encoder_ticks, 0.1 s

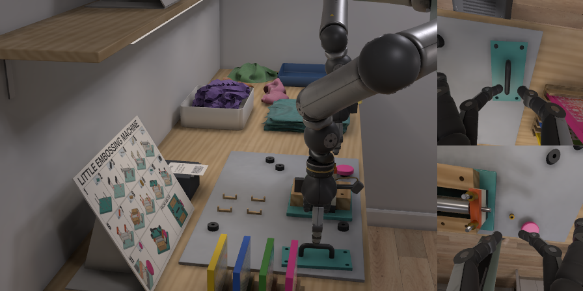R joints 94 32 -119 128 -67 -13 -100, 358 -141 129, 0 -1 -100, 22 -98 1, 28, tips 0 -23 145, 23 103 129, 0 22 147, -23 102 129. L joints 88 60 -121 120 -62 -17 60, 381 303 82, 0 1 -100, -7 100 1, 25, tips 0 22 145, 23 -102 129, 0 -20 147, -23 -102 129. Torso joints 875. Base. Camera 337 1568 765, 19 -92 -35, -98 -21 -1
3115,2408,697,3502,1287,1897,911,28,0,-23,145,23,103,129,0,22,147,-23,102,129,3048,2730,675,3417,1341,1853,2735,25,0,22,145,23,-102,129,0,-20,147,-23,-102,129,875,0,0,2048

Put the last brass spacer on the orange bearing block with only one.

3071,2408,653,3457,1343,1849,760,28,0,-23,145,23,103,129,0,22,147,-23,102,129,3046,2729,674,3416,1343,1851,2733,25,0,22,145,23,-101,130,0,-20,147,-23,-102,129,877,0,0,2048
